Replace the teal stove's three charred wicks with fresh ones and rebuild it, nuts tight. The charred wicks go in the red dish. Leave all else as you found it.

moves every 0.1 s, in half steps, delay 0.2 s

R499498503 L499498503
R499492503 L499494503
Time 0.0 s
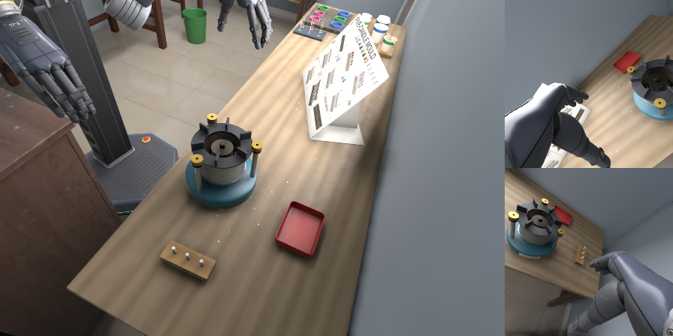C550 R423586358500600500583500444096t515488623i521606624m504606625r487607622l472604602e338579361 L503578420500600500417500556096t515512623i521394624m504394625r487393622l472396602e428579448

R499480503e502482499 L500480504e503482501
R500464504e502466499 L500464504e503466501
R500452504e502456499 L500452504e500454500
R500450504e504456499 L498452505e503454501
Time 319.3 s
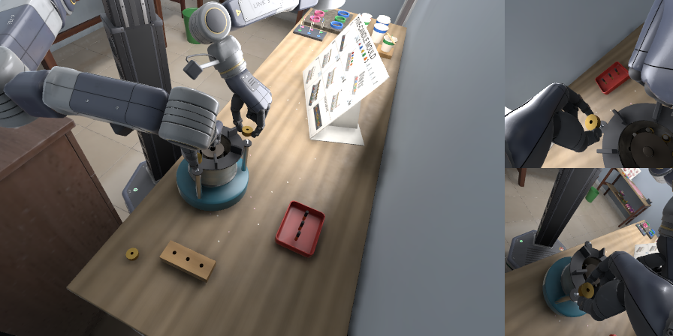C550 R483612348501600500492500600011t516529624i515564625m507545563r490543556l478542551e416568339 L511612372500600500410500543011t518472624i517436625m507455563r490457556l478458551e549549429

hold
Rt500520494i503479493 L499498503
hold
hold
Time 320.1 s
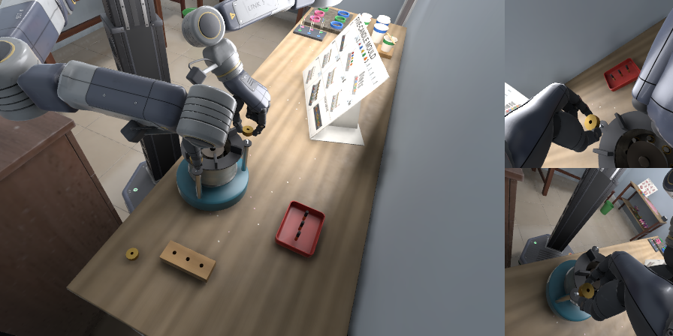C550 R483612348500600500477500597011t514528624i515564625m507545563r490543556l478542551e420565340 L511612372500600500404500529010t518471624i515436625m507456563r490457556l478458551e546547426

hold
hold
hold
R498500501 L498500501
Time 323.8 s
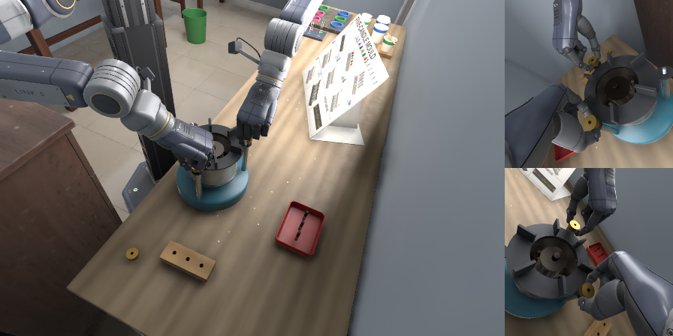C550 R483619348500600500600500504011t514529624i515564625m507545563r490543556l478542551e379564340 L511618372500600500547500588011t516471624i515436625m507455563r490457556l478458551e561551461

R496502501499572503500 L497500503500572500500
R496502501501576502500t504519494i504479492 L497500503500574500500e486526443
R497502503500584500500 L497500503499584498500
R497502503498596501500 L497500503499596498500e471506410
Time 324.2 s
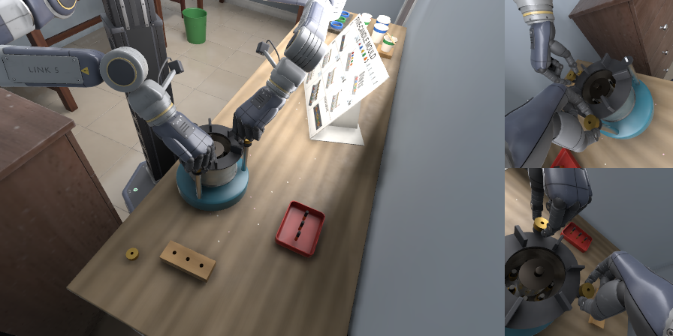C550 R483619348500600500589500454011t514529624i515564625m507545563r490543556l478542551e383564339 L511618372500600500585500553011t516471624i516435626m507455563r490457556l478458551e560565456

R497502503500598500500e606502497 L499500503500596500500
R497500503500590500500e600498504 L499500503500588500500e462482414
R498500505499574503500 L497500503500574500500
R498500505499556503500e563488507 L497500503499556498500
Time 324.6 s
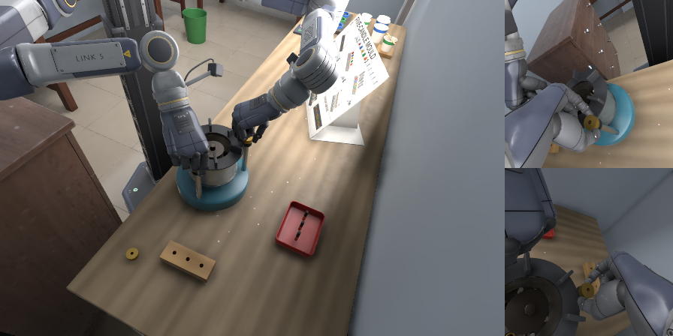C550 R483619348500600500540500408011t515529624i516564625m507545563r490543556l478542551e401566337 L511619372500600500599500489011t515471624i516436625m507455563r490457556l478458551e555567439

R498502505500534500500e539478506 L499500503499532498500
R498500505500514500500 L499500503501512497500
hold
L499500503500500500500
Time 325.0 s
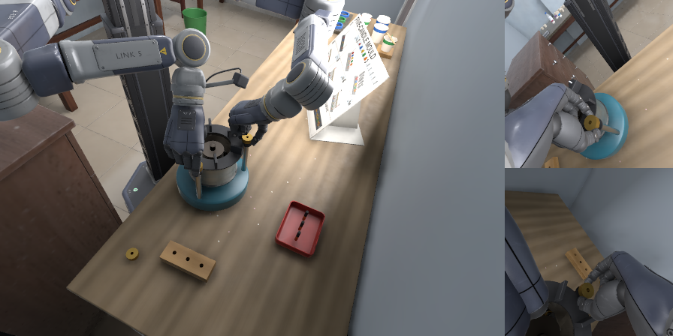C550 R483619348500600500499500400011t516529624i516564625m507545563r490543556l478542551e414564339 L511619372499600500586501449011t516471624i516436625m507455563r490457556l478458551e549564429

hold
R499498503500500500500
hold
hold
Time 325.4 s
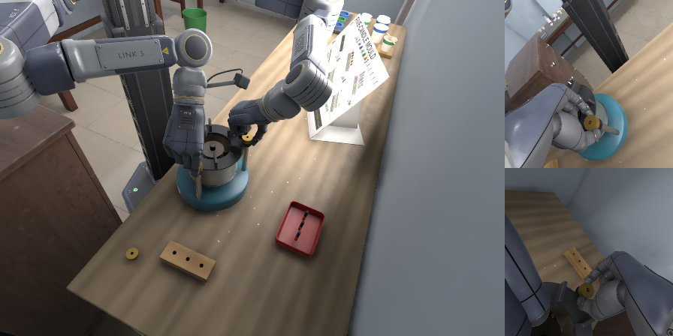C550 R483619348500600500497500400011t516529624i516564625m507545563r490543556l478542551e415563339 L511619372500600500585500448011t516471624i516436625m507455563r490457556l478458551e549564428

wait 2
R499502503t501511497i501488496 Lt500488497i501512497
R500502504500496500500t500501500i500499500 L499500503500498500500t500499500i500501500
R498502505501482502500t500499500i500501500 L499500503500484500500t500501500i500499500
R497502503501466502500t500497500i500502500 L499502503500466500500t500502500i500498500
R499500503500446500500t500496500i501502500e445488491 L499502503499446498500t500503500i500497500e525504542
R499498503499428498500t500496500i501502500 L499498503499428498500t500504500i500495500m500501502r500501502l500501501
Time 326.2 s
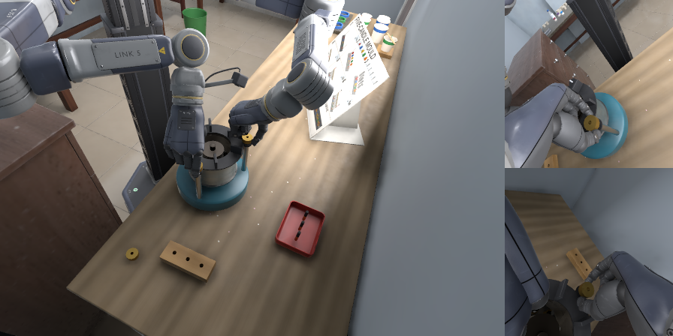C550 R483619348499600500507500400013t516528624i516567626m507545563r490543556l478542551e413563339 L511619372500600501590500455014t515474625i516434626m507455563r490457556l478458551e550564429

R499498503500412500500e406486496 L499498503498412501500t500503500m500502506r500501504l500501504e536508580
R498498501500402500500 L498498501498402501500m500502507l500501503
R498498501502402499500t500499500i499501500m500499504r500498504l501498502e402488508 L498498501500400500500m500501507r500501506l501501505e527488586
R498498501501406497500m500499505l501498503e425474512 L499498503500406500500m499500505e520470574
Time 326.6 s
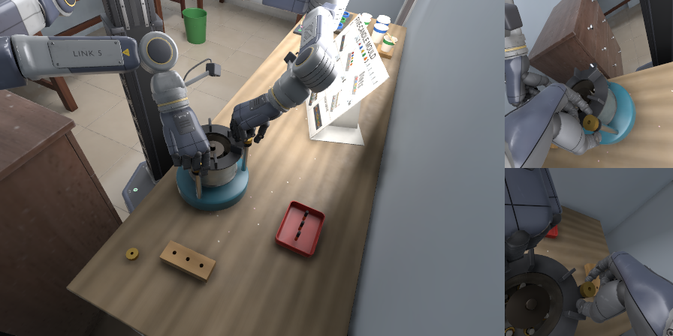C550 R483619348499600500560501420018t516523624i517569626m507545563r490543556l478542551e398560337 L511619372501600500599499512019t515477625i516429626m507456567r490458559l478460553e557566443

R497498499501418497500m500499505r500499504e451456511 L499498503498418501500r500501505l500499503
R497498499501430497500m500500505r500499504l501498503e482448509 L498498501498430501500i499500500m500499502r500500502l500500502
R501498497499438498500m499500504r500499504 L500498500499436503500r500500502e498430516
R501498497499440498500l500499502e496526500 L500500500501440502500
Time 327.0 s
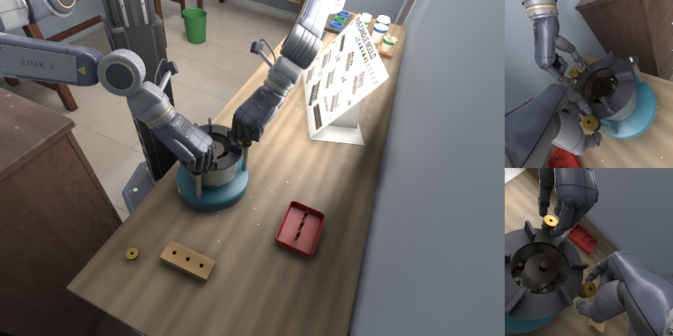C550 R482619348499600500597501475019t516523624i516570626m507544569r490541560l478540554e382554339 L511619373500600500571500571020t515478625i516429626m506457573r490460565l478460558e561560459

R498498501502440499500m500500502r500500502l500500502 L498500501500442500500l501500501e487430490
R498498501500442500500i499501500m500500502r500500502 L496498501500442500500e490462487
R499500503500440500500m500500502r500500502l501500502 L496500501500440500500l501501501e495486483
R500498504500438500500 L498498501500438500500
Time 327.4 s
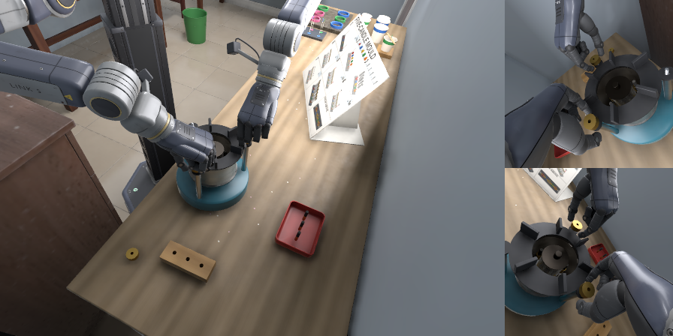C550 R483619348500600500598500519019t516523624i516570626m506544572r490540564l478539557e380556339 L511619373500600501533499594020t515478625i515429626m507456574r490459566l479460559e560544460

R499500503500434500500m500500501r500500501l500500501 L501498502500432500500
R498500501498422501500l500501501e562528493 L500498500498422501500
R500500500497412499500e581512492 L499498498497410499500e482516421
R501500502500402500500 L500500500500400500500
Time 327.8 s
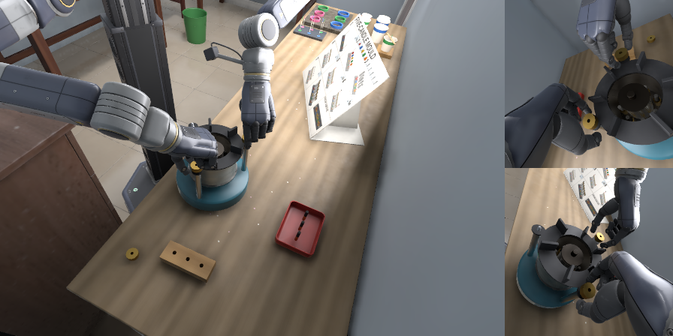C550 R483619348500600500578500563019t516523624i515571626m506543574r490540566l479538559e387566338 L511619373500600501484499599020t515478625i515429626m507456574r490459566l479461560e559543455

R499500503500400500500e604494502 L498498501500400500500e457514396
R499500503500408500500 L498500501500408500500
R498498501498422501500 L499498503501422497500
R497498503498442501500e563488512 L498500505502440499500e470514450
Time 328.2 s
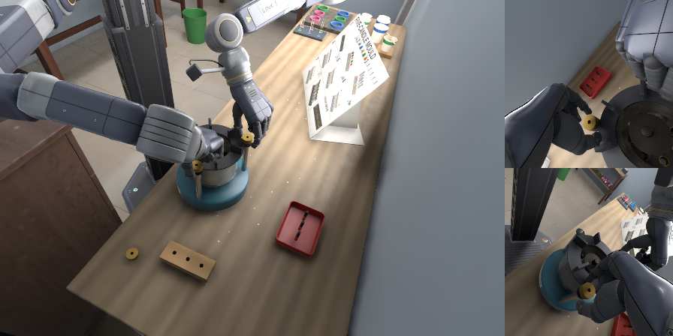C550 R483619348501600500517499599019t516523624i515571626m506543574r490540566l479539559e406567338 L511619372499600499423500564020t515478625i515429626m507456574r490459566l479461560e553547437

R497498503500460500500 L497500503502460499500
R499498503500480500500 L499500503502480499500
hold
hold
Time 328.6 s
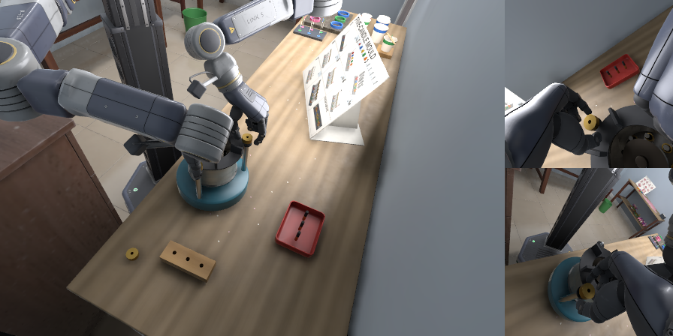C550 R483619348501600501477499597019t516523624i515571626m506543574r490540566l479539559e419565340 L511619372500600500404500530020t515478625i515429626m507456574r490459566l479461560e546550425

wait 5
Rt499505500i500494500 Lt500495500i500507500
hold
Ri500494500 Lt500495500i501507500
Rt501500500i500498500 Lt500495500i500503499
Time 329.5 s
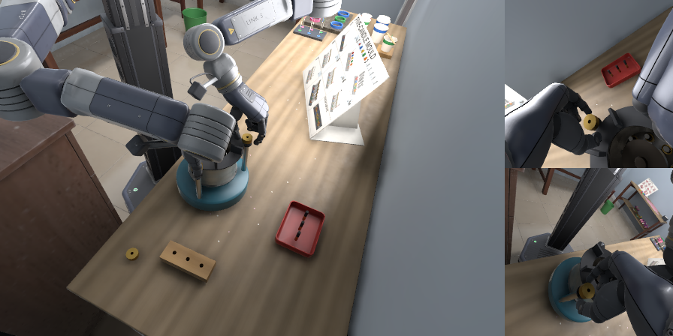C550 R483619348500600501477500597018t515524624i515570626m506543574r490540566l479539559e420565340 L511619372500600500404500529018t515477625i515430626m507456574r490459566l479461560e546550424

Rt501507498i501492498m500500499r500500499l500500499 Lt500494499i501509498r500500499l500500499
Rt501515496i502485495m500500497r500500497l500500497 Lt501487496i502516495m500500497r500500497l500500498
Rt501521494i503480493l501500497 Lt502480493i504523492l501500497
Rm500500497r500500497 Lm500500497r500500497
R496498501500504500500t501521494i503480493m500500497r500500497l501501498 L496498501500504500500t501479493i504523492m500500497r500500497l501499497
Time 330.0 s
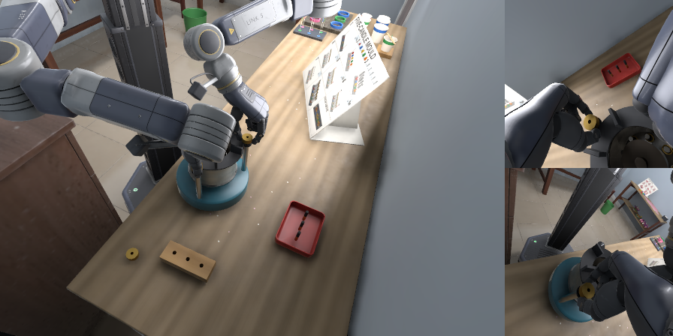C550 R483619348500600501477500597011t515528624i515564625m506543572r490540564l478539557e420565340 L511619372500600500404500529011t516472624i515435626m507456572r490460564l479461558e546550424

R496498501500520500500m500500497l501500498 L498498501500520500500m500500497r500500497
R499498503500540500500m500500497r500500497l500500498 L498498501498540501500m500500497r500500497l500500498
R499500503500560500500e444506490 L498498501498560501500m500500497r500500497l500500498e530482550
R499500503500578500500t504520493m500500497r500501497l500500498 L499500503500578500500t502481494i503521493m500500497l500500498
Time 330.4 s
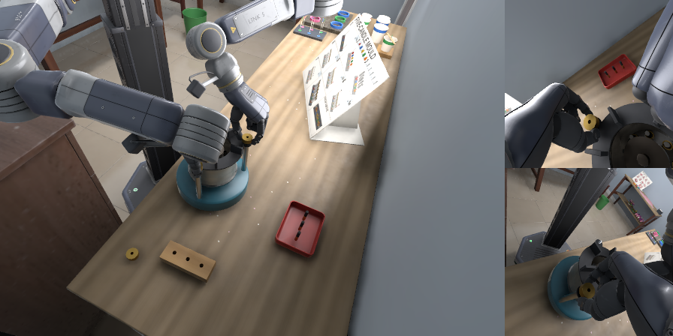C550 R483619348500600500487500599010t514529624i515564625m507544568r490540561l479540555e418565340 L511619372500600500408500539010t515471624i515436626m507456569r490460561l479460555e547550426

R498498501500594500500e405508492 L499500503500594500500t502482494i503520493m500500497r500499497l500499498e542482591
R498498501499600498500m500500497r500501498l500501498 L497498503500600500500t502483495i503519494m500500497
R498498501499594498500e411496503 L497498503500596500500t502484495i503518494m500499498l500499499e529486592
R498498501500584500500 L497500503501586502500r500499499l500499499
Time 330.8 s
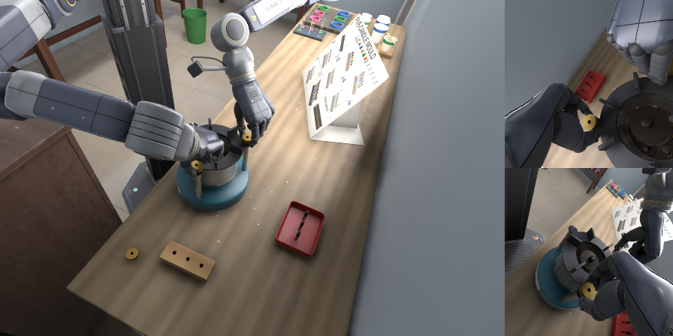C550 R483619348500600500548500588010t514529624i515564625m507544565r490541558l479540553e401567337 L511619372500600500448500585010t515471624i515436626m507456565r490459558l479460552e555546440

R497498503500574500500m500501499r500501499l500501499 L497500503501574502500t501485496i503518494
R497498503499568498500e457466506 L499500503499566503500r500499499l500499499e510514541
R496498501499564498500 L499500503501562502500
R498498501500562500500r499501499 L500498504501560502500
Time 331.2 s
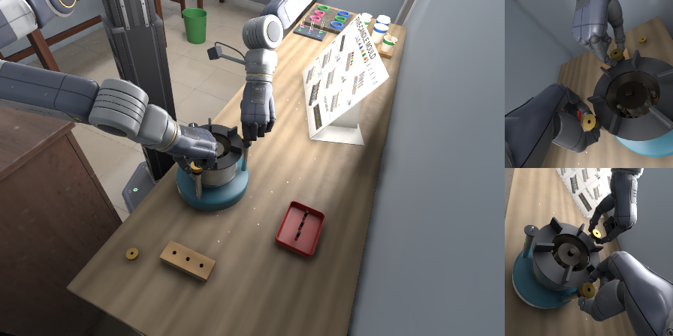C550 R483619348500600500590500544010t514529624i515564625m507544563r490542556l478541551e385565338 L511619372501600501507499600011t515471624i515435626m507455563r490458556l478459551e559543456

R498498501500560500500e501434502 L497498503500562500500t501483495i503519494r499499500e510566513
R497498503500560500500 L497500503500562500500e510594505
R497498503501562502500e515466500 L500500504501562502500
R497498503499566503500e519502495 L499498503500566500500
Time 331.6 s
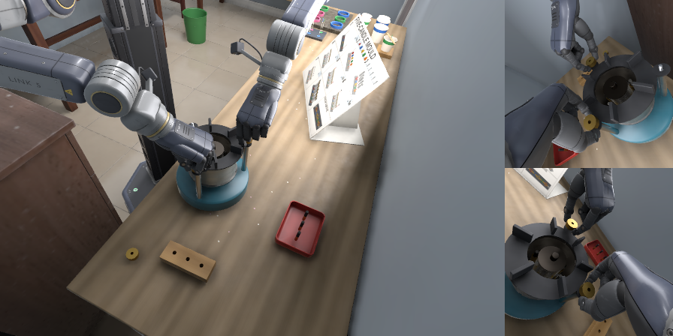C550 R483619348501600500600499499010t514529624i515564625m507545563r490543556l478542551e381553340 L511619372500600500551500586011t515471624i515436626m507455563r490457556l478458551e561551461

R497498503498570501500 L497498503499570498500t501486496i503518494
R497498503498574501500 L497498503500574500500i503517495
R499498503498580501500e567506489 L499500503500582500500t501487496i503516495e482524432
R499496503498592501500 L499500503499592498500
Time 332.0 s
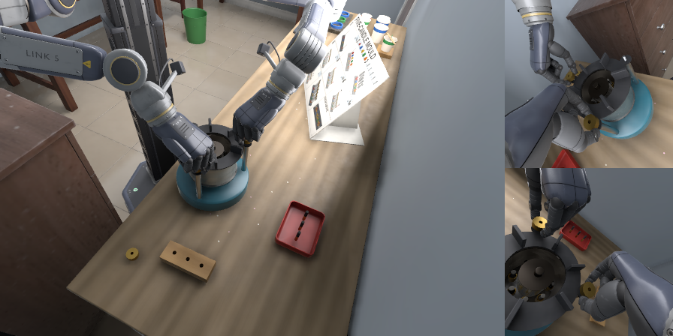C550 R483619348500600500587500451010t514530623i515565625m507545563r490543556l478542551e384549339 L511619372500600500586500551011t515471624i515435626m507455563r490457556l478458551e561565457

R498496501498598501500e604510496 L497498503499598498500e467498410
R498498501499594503500t504518495e602508503 L500498504502592499500t501485496i502518494e462476410
R499496503499580503500e592500509 L500498504502578499500t502481494i503520493
R499496503499562503500 L499498503499560498500t502480494i503521493
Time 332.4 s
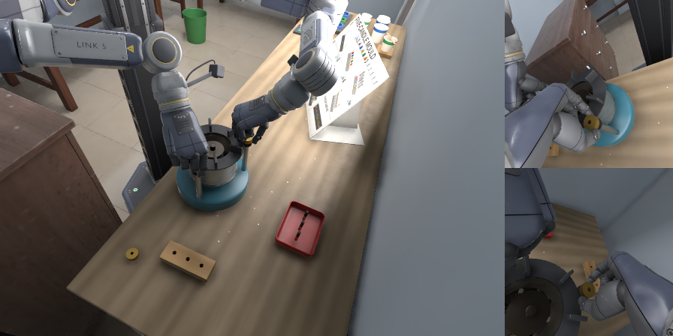C550 R483619348501600501537500407010t515530623i515565625m507545563r490543556l478542551e401551337 L511619372500600500599500485011t515472624i516436626m507455563r490457556l478458551e555568441

R497498503498540501500e545500510 L499498503499540498500
R497498503498518501500 L499498503500518500500
R499496503
Lt501482494i503519493
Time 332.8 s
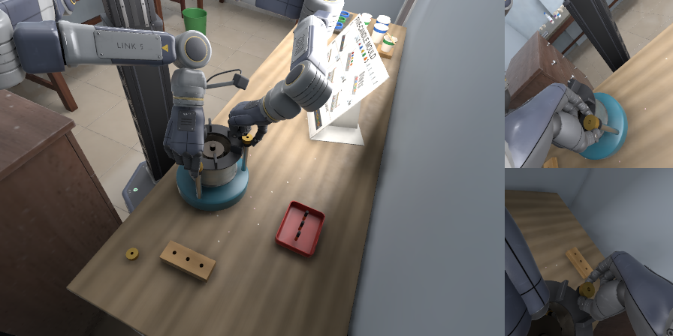C550 R483619348500600500498500400010t516529624i515565625m507545563r490543556l478542551e416552339 L511619372500600500585500448011t516472624i515436626m507455563r490457556l478458551e549565429

L499498503499500498500t501483495i503519494
Lt501484495i503518494
Rt501512497i502487496 Lt501490498i502511497
Rt500502500i500498500 Lt500498500i500502500
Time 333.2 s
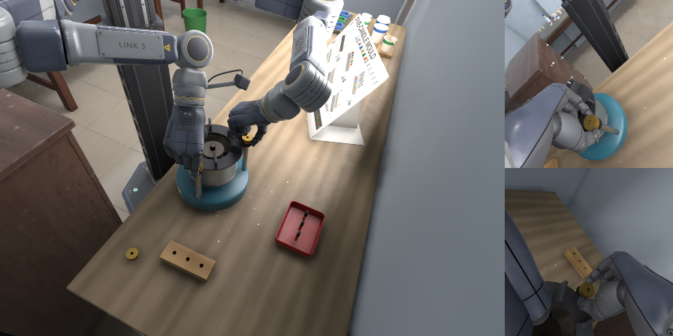C550 R483619348500600500498500400010t516529624i515565625m507545563r490543556l478542551e416551340 L511619372500600500585500448011t516472624i515436626m507455563r490457556l478458551e549565428

R499496503500494500500t500499500i500501500 L501496502500494500500t500501500i500499500
R499498503500480500500t500498500i500502500 L501498502500478500500t500502500i500498500e509496512
R498498501500460500500t500497500i500503500 L499498503500460500500t500503499i500497499
R498498501500440500500t500496500i500504500m500500502r500499502l500499501 L499498503500440500500t500505500i500495500m500500502r500501501l500501501
R499498503500424500500m500499506r501497503e420486493 L499500503500424500500t500503500i500496499m500501505r500502504e531510567
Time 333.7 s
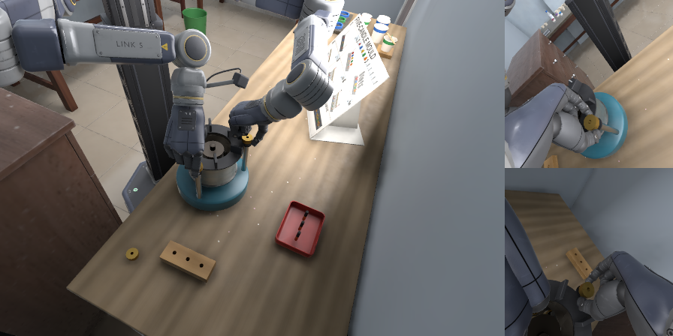C550 R483619348500600500505500400014t516527624i515567626m507545563r490543556l478542551e415551339 L511619372500600500589500454014t515473624i515433626m507455563r490457556l478458551e550564430

R499498503500408500500r500499506l501498505 L499500503500408500500i500498500m500502507r500501503l501502505
R498498501502402499500m500500506r500499504l501499504e398488503 L499498503498400501500m499501507r500501507l501501504e532494588
R496500501501404497500m500500505 L498498501498404501500m499500505l501501506
R496500501501412497500t499499500i500499500m500500505r500500502l500500502e439474513 L499498503500414500500r500501505e517470564
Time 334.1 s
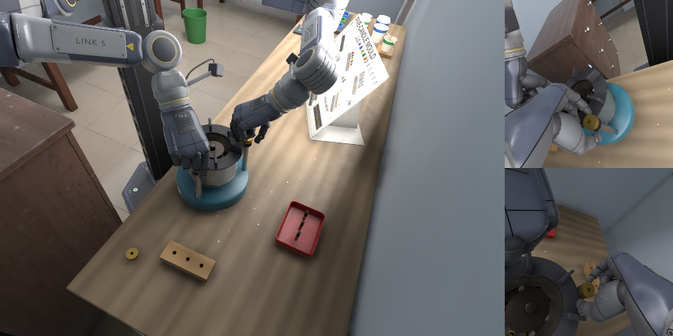C550 R483619348499600500557500418019t516524624i515571626m507544568r490540559l478540553e398549338 L511619372500600501600500508020t515477624i515429625m507456568r490459559l478460553e557566444

R498498501499426498500m499500502r500500502 L498498501500426500500m500500502r500500502l501501503
R501496497499436498500m499500501r500500502l500500502 L498498501498436501500r500500501
R501500497502440499500m500500501r500500502 L498500501498440501500l500500501e498432516
R500498500502440499500r500500502l501500502e490542495 L498500501500440500500
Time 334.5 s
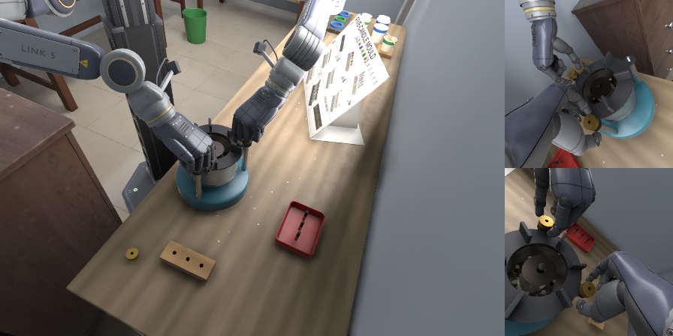C550 R483619348499600499595500470019t515523624i515571626m506543573r490540563l478540557e384544340 L511619372500600501574499567020t515477624i515428626m506457573r490460565l479461559e561559459

R498498501499440498500r500500502 L499498503500440500500e488436492
R496500501499438498500 L497498503500440500500e498490494
R499500503500434500500 L497500503501434502500e501516487
R501498504498432501500 L500498500500430500500
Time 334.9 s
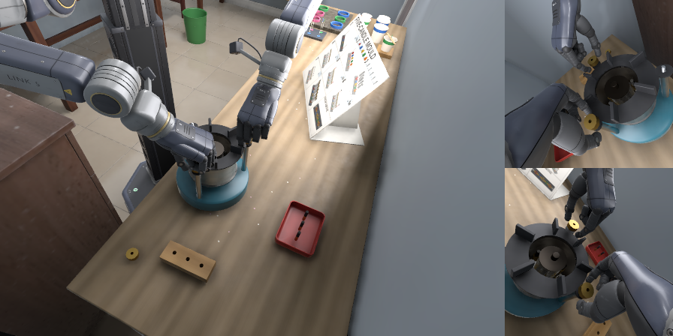C550 R483619348500600500599500514019t515523624i515571626m506543574r490540565l479539559e381552339 L511619372500600500537500593020t515477624i515428626m506457574r490460566l479461560e560544460

R501500502498424501500e555536491 L502498499500424500500
R498500501500416500500 L499498498498414501500
R498500501500408500500e586514494 L497498499497406499500
R499500503498400501500 L498498501499400498500e463514394
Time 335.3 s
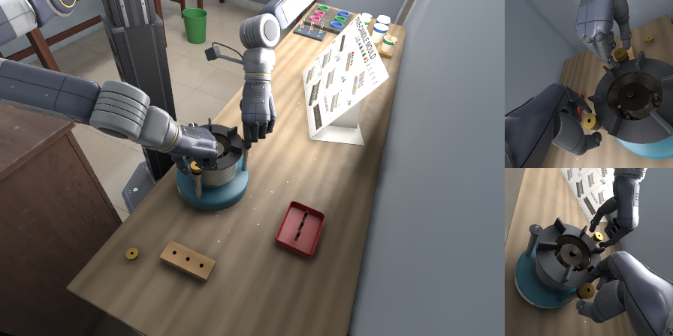C550 R483619348500600500579500562019t515523624i515571626m507543574r490540566l479539559e388563338 L511619373500600501486499599020t515477624i515428626m506457574r490460566l479461560e559547455

R499498503498402501500 L500498500500402500500
R499498503500412500500 L499500503502412499500e455518412
R499500503500430500500 L498500505502428499500
R496498501498448501500 L497498503502448499500e469504454
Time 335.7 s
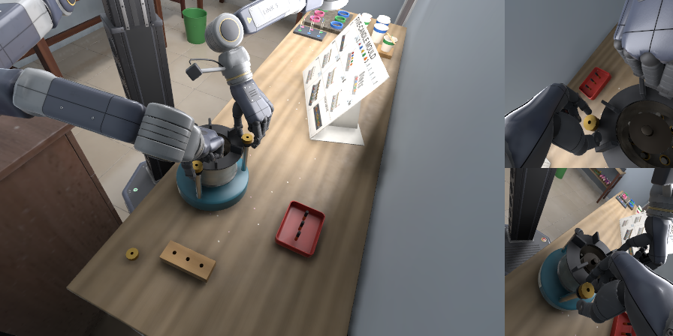C550 R483619348501600500518500598019t515523624i515571626m507543574r490540566l479539559e408565338 L511619372499600499424500565020t515477624i515428626m506457574r490460566l479461560e553551435

R496498501498468501500 L499500503502468499500
hold
hold
Rt500501500i500497500 L498498501500500500500i500502500
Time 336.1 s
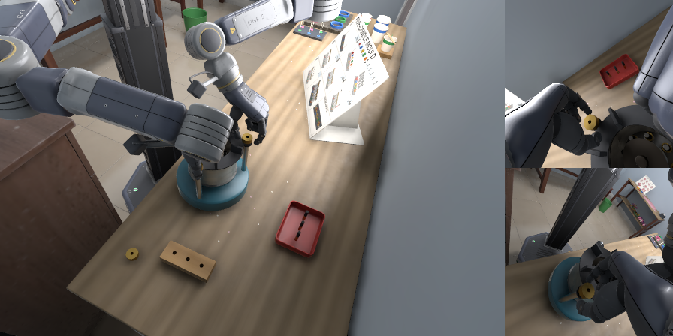C550 R483619348501600501478499597019t515523624i515571626m507543574r490540566l479539559e419564340 L511619372500600500404500530020t515477624i515428626m506457574r490460566l479461560e547553425

Rt500505500i500493500 Lt500495500i500506500
Ri500493500 Li500506500
Rt500505500 Li500507499
Rt501500500i500496499 Lt500496500i500502499
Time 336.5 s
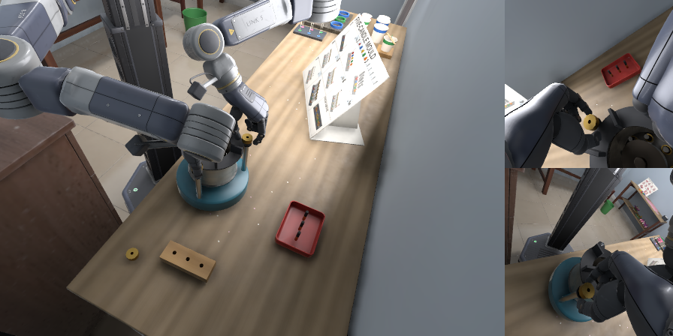C550 R483619348500600500477500597014t515526624i515567626m507543574r490540566l479539559e420564340 L511619372500600500404500528015t515475624i515432626m506457574r490460566l479461560e546553425

Rt501508498i502488497m500500499r500500499
Rt501516495i503481494m500500497r500500497l500500497 Lt500496499i501507499
Rt502521493i504477491 Lt501488496i502515496m500500497r500500497l500500498
Rm500500497r500500497 Lt501481494i503523493l501500497
R498498501500510500500t502521494i504477492m500500497r500500497l501501498e495496498 L499498503500510500500t502481494m500500497r500500497e505490507
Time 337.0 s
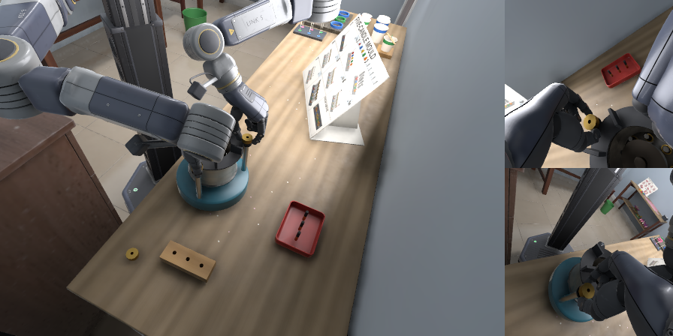C550 R483619348500600500477500597011t515528624i515564626m507543572r490540564l479540557e420564340 L511619372500600500404500529011t515472624i515434626m506457574r490460566l479461559e546553425

R498498501500528500500m500500497l501501498e479498495 L499498503500528500500t502480494m500500497r500500497l501499497e512482521
R498498501500548500500m500500497r500500497l501501498 L499500503500548500500i504521492m500500497
R499498503500568500500t503519494m500500497l500500498 L499500503500568500500m500500497r500500497l500500498
R498500501499586498500t503517495i503480493m500500497r500501497l500500498e414508489 L498498501500586500500m500500497r500499497l500500498e542482580
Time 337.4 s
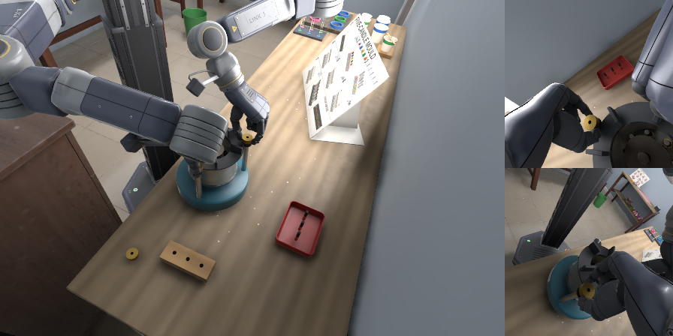C550 R483619348500600500491500600010t514529624i516564626m507544569r490540561l479540555e417563339 L511619372500600500409500542010t516471624i515436625m506457569r490460561l479460556e548551427

R498500501497600499500t502515496i502483494m500500497l500500498 L496498501500598500500
R498498501500600500500t502513496i502484495m500500497r500501498l500501498e403494499 L497500503498598501500m500500497r500499497l500499498e538488601
R498498501502592499500t502512497i502485496m500501498r500501499 L497500503499592503500
R498498501499582498500e434476507 L497500503501582502500e513482566
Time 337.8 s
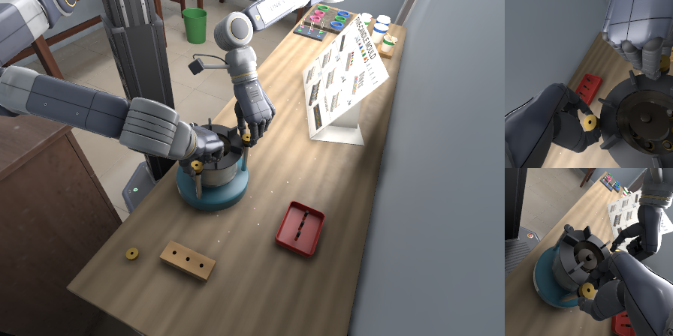C550 R483619348500600499554501584011t515528624i515564626m507544565r490541557l479541552e399565337 L511619372500600500454500589010t516471624i516436625m506456566r490459558l479460553e556548443

R498498501499574498500t502513496i503484495m500501499r499501499 L497500503501572502500m500499499r500499499l500499499
R496498501499566498500t501513497i502485495r499501499 L499498503500566500500
R496498501500562500500t501511497i502486496r500501499e477440507 L499500503500560500500
R498498501500560500500t501512497i502485495e497416508 L499500503501558502500
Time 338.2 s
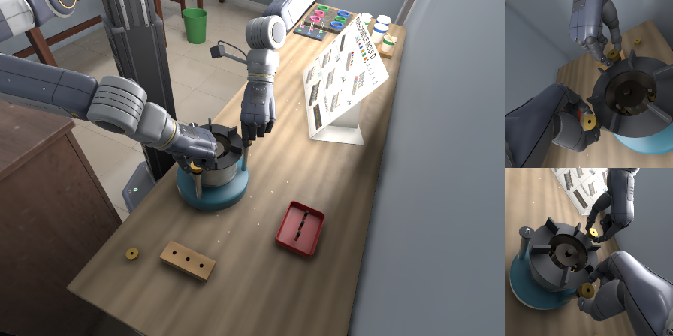C550 R483619348500600500592500539011t515528624i516564626m507545563r490542556l478542551e384560338 L511619372500600501512499599010t516471624i516435625m506456564r490458556l478459551e559544458

R498498501500558500500t502514497i503483495 L499498503501558502500e513582510
R497498503500558500500t502514496e511448506 L499498503499558503500
R497500503498560501500t502515496e510496498 L499498503501560502500
R497500503498562501500t502513496e514518492 L496498501500564500500
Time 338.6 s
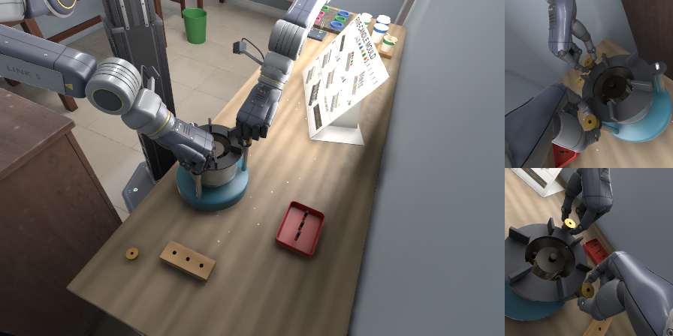C550 R483619348500600500600500496011t515528624i515564626m507545563r490543556l478542551e383544340 L511619372500600500553500585010t516471624i516435625m506456563r490458556l478459551e561552461

R497498503500566500500t502512497i502485495 L496498501499568498500
R497498503500574500500t502510497 L497498503499572498500
R497498503498582501500i502485496e567510489 L499498503500580500500e484522431
R499498503498594501500t502513497i502483495e591508492 L499498503500594500500
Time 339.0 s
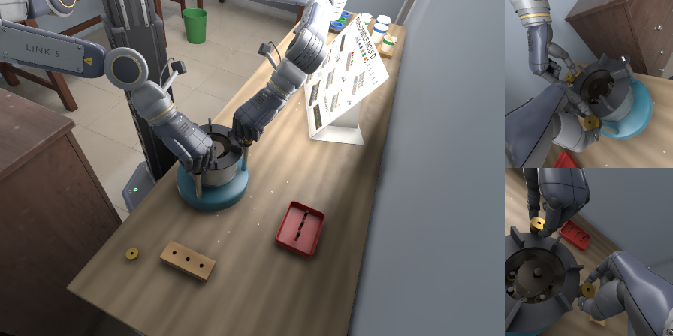C550 R483619348500600500587500450011t515529624i516565626m507545563r490543556l478542551e386545339 L511619372500600500587500550010t516471624i516435625m506456563r490458556l478459551e561564457

R499498503498598501500t502518494i503478492 L497498503500598500500
R499498503498592501500t502518495e600514504 L499498503500590500500e461484412
R497498503498578501500t501517495i503481493e585500509 L499498503499576498500
R498498505498558501500t501518495e565496511 L497498503499558498500
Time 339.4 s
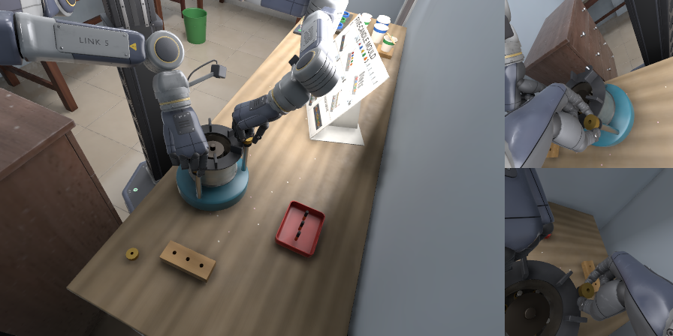C550 R483619347500600500535500406011t516528624i515564626m507545562r490543556l478542551e403548338 L511619372499600500599501484010t516471624i516436625m506456563r490458556l478459551e555567440

R498498505501538502500 L499498503499538498500
R498498505501518502500
L499498503502504499500
Ri503480493
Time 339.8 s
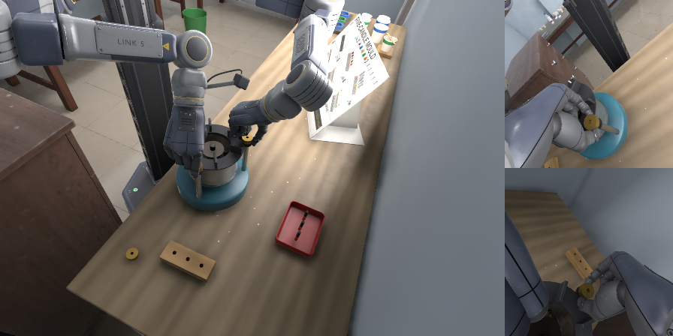C550 R483619348500600500498500400011t515528624i515564626m507545562r490543556l478542551e416548340 L511619372500600500585500448010t516471624i516436625m506456563r490458556l478459551e549564429

hold
Rt501510498i502488497 Lt500489497i501512497
R499498503t500501500i500499500 Lt500499500i500501500
R499498503500490500500t500499500i500501500 L499498503499492498500t500501500i500499500
R499498503500476500500t500498500i500502500 L499498503499476498500t500502500i500498500
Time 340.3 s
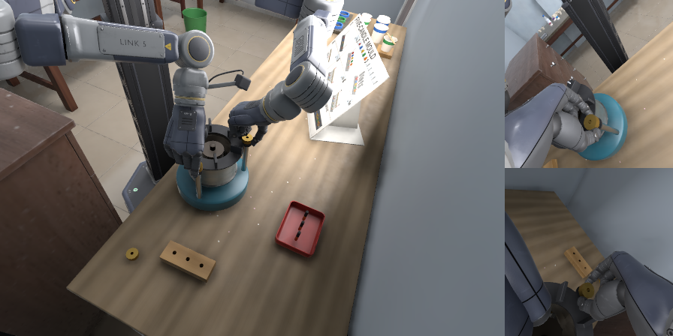C550 R483619348500600500497500400012t515528624i515565626m507545562r490543556l478542551e417548340 L511619372500600501585501448011t516471624i516435626m506456563r490458556l478459551e549564428

R499498503500458500500t500496500i500503500e461488494 L499498503498458501500t500503500i500497500e522502534
R499500503500438500500t500495500i500505500m500499502r500499502l500499501 L499498503498440501500t500504500i500497500
R498498501500422500500t500497500i500504499m500499506r500499504l500499503e418486494 L499498503500422500500e532504571
R498498501499408498500i500502499m499500507l500499503e402486498 L499498503500406500500m500501504r500502503l500501503
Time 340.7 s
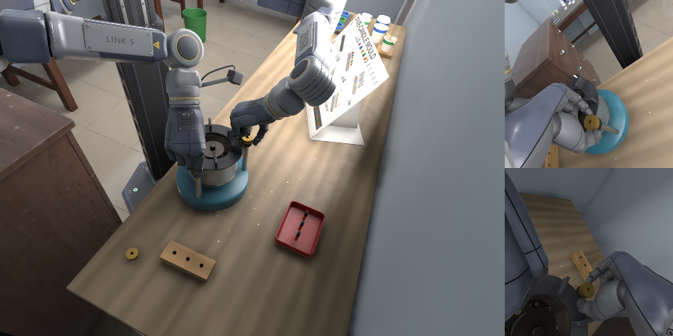C550 R483619348499600500521500402017t515525624i515568626m507545563r490542556l478541551e413547339 L511619372500600500595500469016t516474624i516432626m506456563r490458556l478459551e552564432

R496498501499404498500m499500506r500499506l501499505 L499498503500402500500m500501507r500502506
R497498503500410500500m500500502l500499503e419488508 L498498501498412501500t499501500m500501507r500500505l501503504e522486573
R498498501502418499500i500499500m500500502r500499505l500500503e445472513 L498500501498420501500i499499500m500500506r500500503l501501504
R499500498502430499500m500500502r500500502l500500502 L499500503500430500500m500500502r500500502l501500504
